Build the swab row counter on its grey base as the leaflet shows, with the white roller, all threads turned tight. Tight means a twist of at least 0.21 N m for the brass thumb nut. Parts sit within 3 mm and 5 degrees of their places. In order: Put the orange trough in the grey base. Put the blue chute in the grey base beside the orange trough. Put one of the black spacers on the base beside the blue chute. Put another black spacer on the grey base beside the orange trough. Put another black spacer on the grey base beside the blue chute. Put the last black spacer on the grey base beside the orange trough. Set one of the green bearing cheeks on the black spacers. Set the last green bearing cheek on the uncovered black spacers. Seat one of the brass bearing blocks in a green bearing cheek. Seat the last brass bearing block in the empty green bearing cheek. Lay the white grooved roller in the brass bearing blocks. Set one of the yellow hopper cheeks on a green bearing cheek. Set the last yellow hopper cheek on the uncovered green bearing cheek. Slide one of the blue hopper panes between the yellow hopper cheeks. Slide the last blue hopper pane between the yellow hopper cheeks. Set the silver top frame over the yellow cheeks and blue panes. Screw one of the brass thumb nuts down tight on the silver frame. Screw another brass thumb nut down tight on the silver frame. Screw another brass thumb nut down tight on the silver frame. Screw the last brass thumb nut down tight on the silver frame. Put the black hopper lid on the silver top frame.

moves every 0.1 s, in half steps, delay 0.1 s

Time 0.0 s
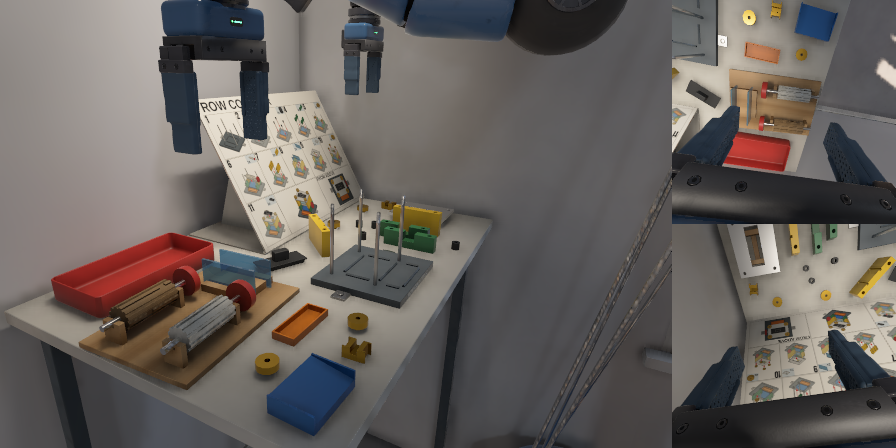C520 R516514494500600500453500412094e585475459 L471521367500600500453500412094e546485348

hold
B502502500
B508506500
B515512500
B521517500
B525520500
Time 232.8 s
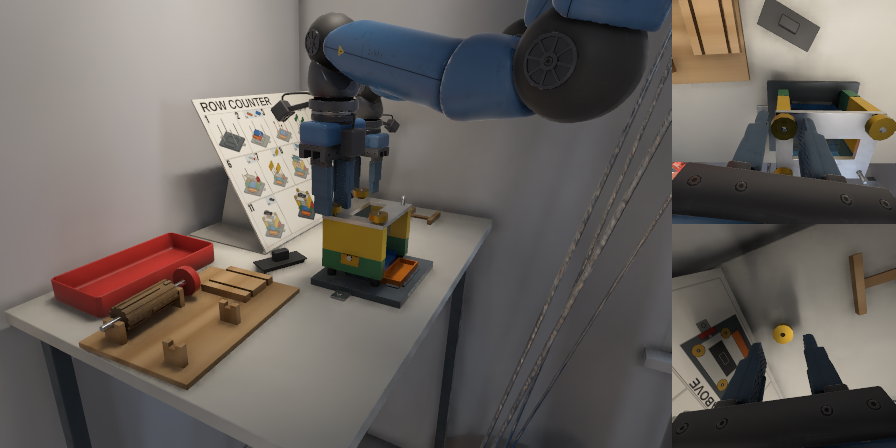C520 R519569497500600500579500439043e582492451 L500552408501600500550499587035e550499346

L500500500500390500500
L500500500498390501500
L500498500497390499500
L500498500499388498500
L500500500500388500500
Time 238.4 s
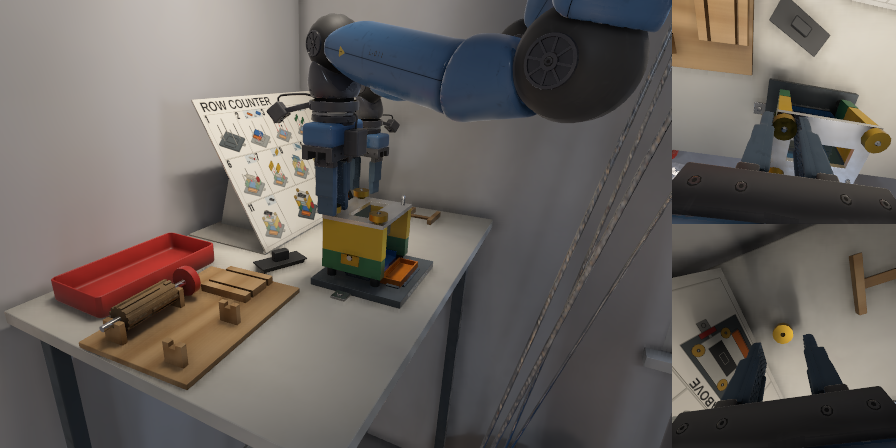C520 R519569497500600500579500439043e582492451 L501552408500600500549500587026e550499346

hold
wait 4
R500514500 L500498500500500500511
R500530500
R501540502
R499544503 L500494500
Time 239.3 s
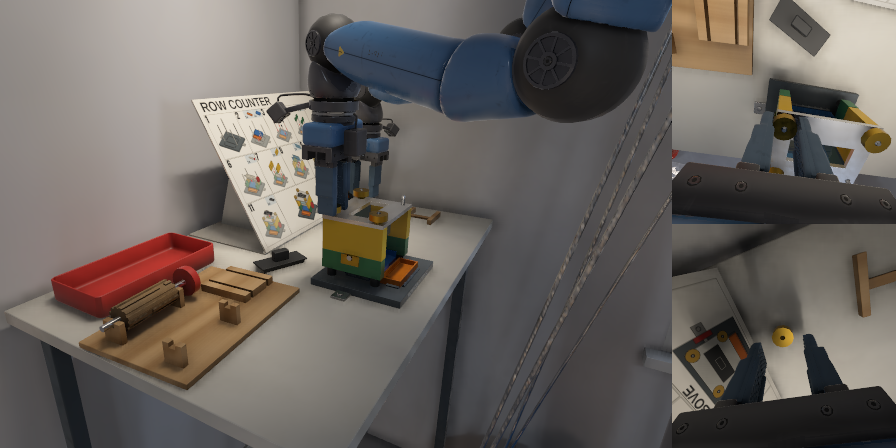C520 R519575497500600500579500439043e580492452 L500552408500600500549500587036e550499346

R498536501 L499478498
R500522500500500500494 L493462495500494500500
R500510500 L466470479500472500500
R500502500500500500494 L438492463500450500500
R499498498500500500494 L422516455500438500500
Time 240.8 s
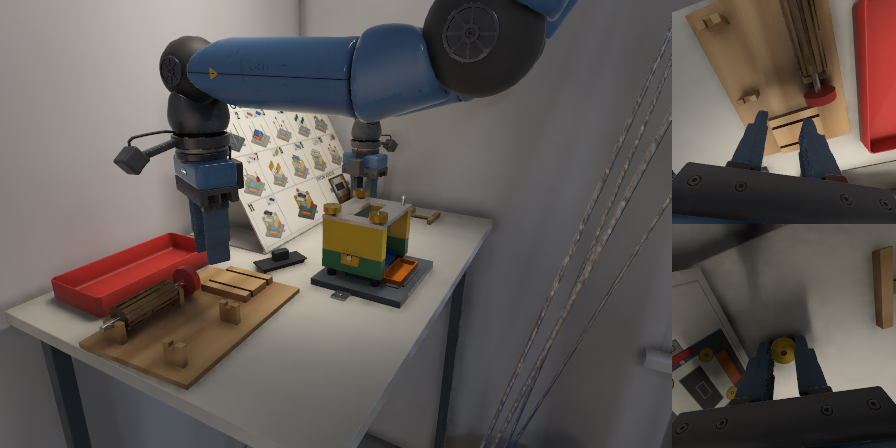C520 R519580497500600500579500439026e578490454 L460561385501600501442500581036e531494349

hold
hold
hold
hold
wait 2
R503482492500494500500
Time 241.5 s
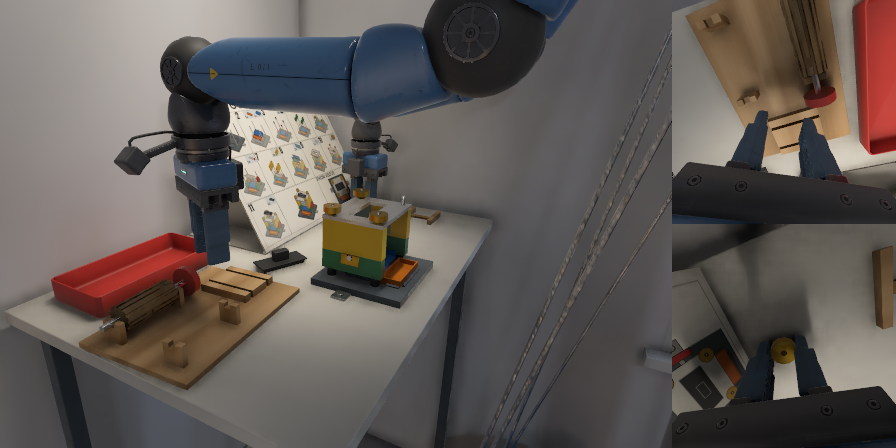C520 R519580497500600500580500440026e578490454 L460561385500600500442500582036e531494349

R504464478500484500500 L500500500
R506458447500466500500
R511456417500448500500
R515456404500440500500
R514456402500438500500
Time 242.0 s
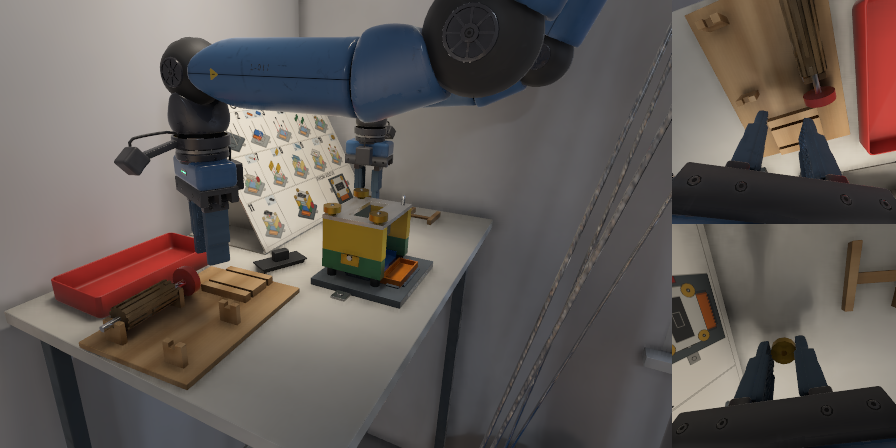C520 R521569481499600500596501472026e589497441 L460561385500600500442500582036e531494349

R514456402497438499500
R514456402497436499500
R512456403497436499500
R514454402499436498500
R514454402500438500500
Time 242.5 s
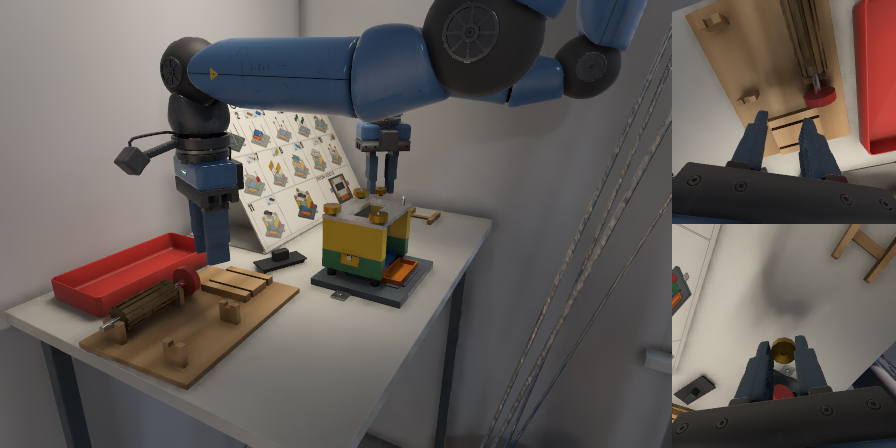C520 R525555452500600500593500537026e601499432 L460561385500600500442500582036e531494349

R513456400497438499500
R513456400497436499500
R512456403497436499500
R513462412499442498500
R512472424499452498500
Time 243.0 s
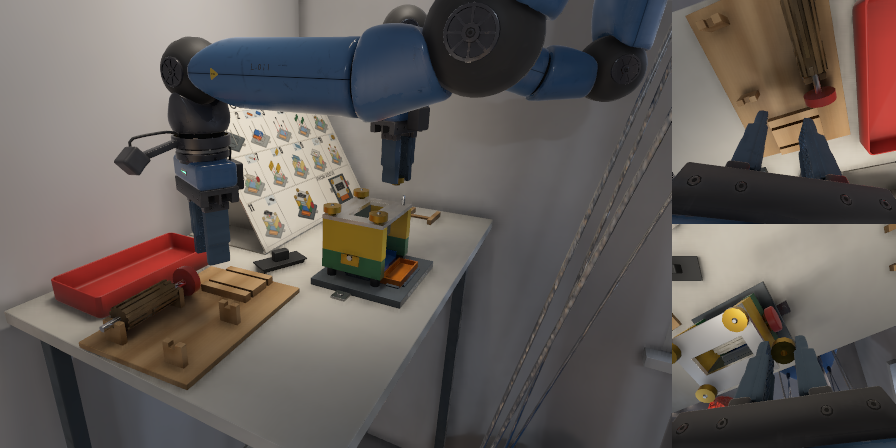C520 R528545428501600500562500579026e607500429 L460561385500600500442500582036e531494349

R508498451497468499500
R502520478497484499500
R501518493
hold
hold
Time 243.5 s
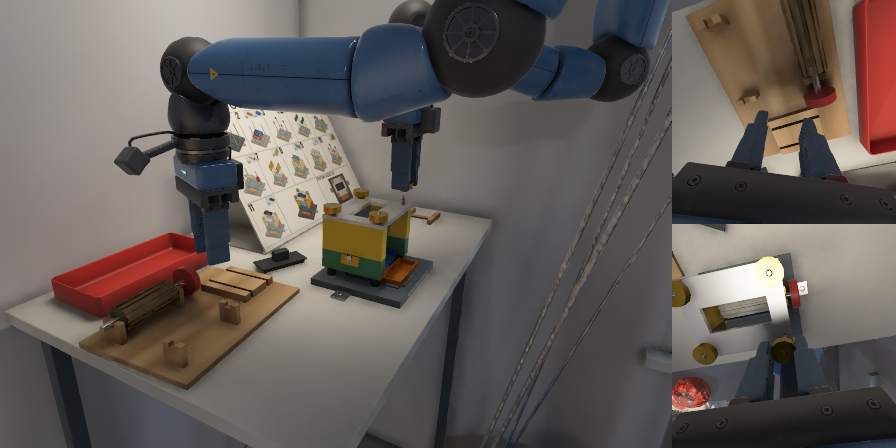C520 R529546421501600499549500587026e607500429 L460561385500600500442500582036e531494349

hold
R500502500
R500506500501500502500
R500508500
R503508501
R500510500
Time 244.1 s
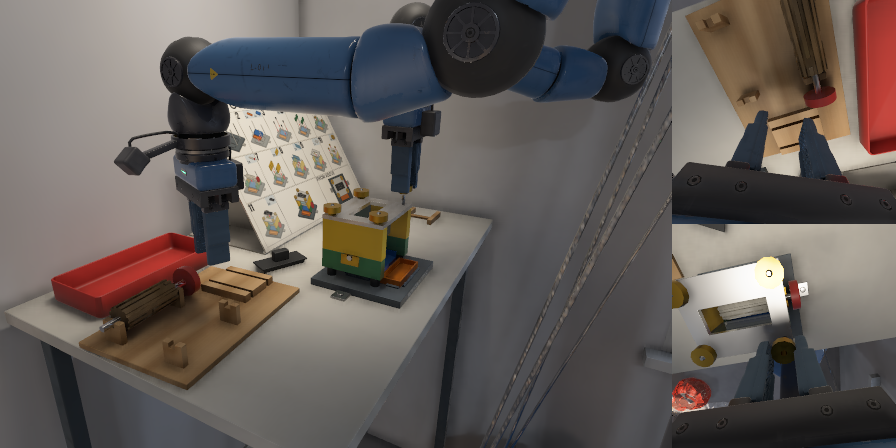C520 R530548421501600499549500587026e608500429 L460561385500600500442500582036e531494349

R500510500
R500508500
R500510500
R500510500
R500508500
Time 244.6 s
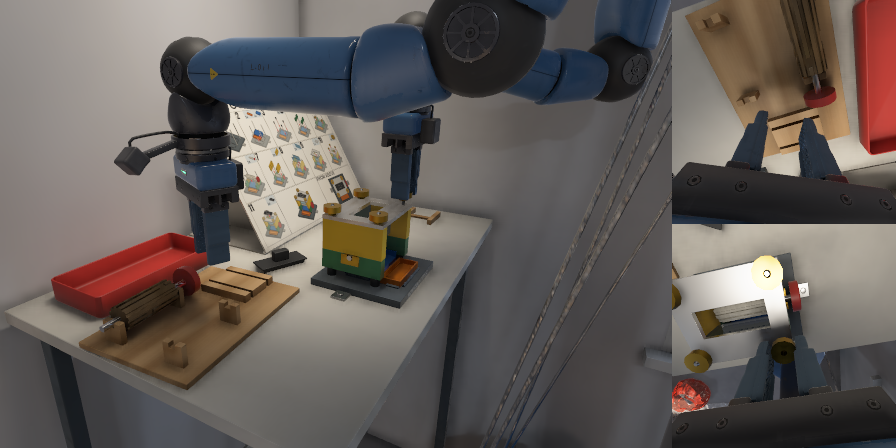C520 R529551421501600499549500587026e608500429 L460561385500600501442500582036e531494349

R500506500
hold
R500500500500500500500
hold
hold
